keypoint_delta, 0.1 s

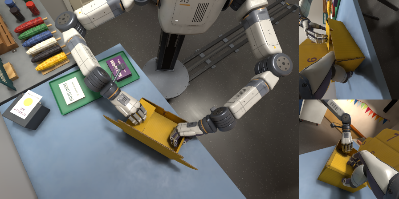R -18 653 188, 28 94 -19, 77 -34 -53, 47, tips 14 12 124, 21 73 125, 4 76 125, -12 72 122, -27 74 109. L 169 716 73, -20 77 -60, 92 -7 -39, 4, tips 13 -38 123, 21 -57 124, 4 -58 124, -13 -63 120, -27 -60 109. Base. Camera 1537, 5 93 36, 100 -5 0

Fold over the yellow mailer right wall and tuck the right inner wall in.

R511509491486497510473516520t501508499i500496500m500496500r500497500l500497500 L499507500496501501504500498t507479491i499508498m500507497r500499500l500499500
